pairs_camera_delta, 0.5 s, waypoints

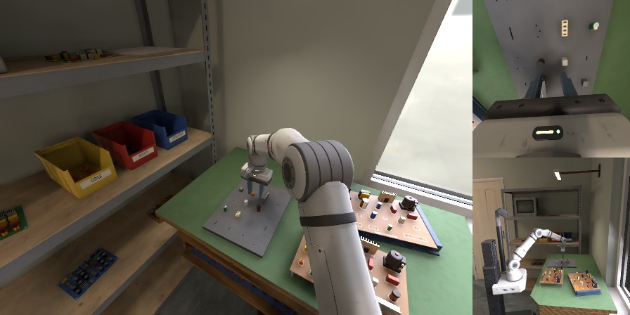R 78 144 834, 0 84 54, -88 -25 41, 37. Base. Camera 659, 0 -84 -54

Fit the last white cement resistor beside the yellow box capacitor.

position x=-37 y=+23 z=+17 rotation rx=+0.0 ry=+0.5 rz=+0.8 | base forward=+0 left=+0 turn_left=+0.0
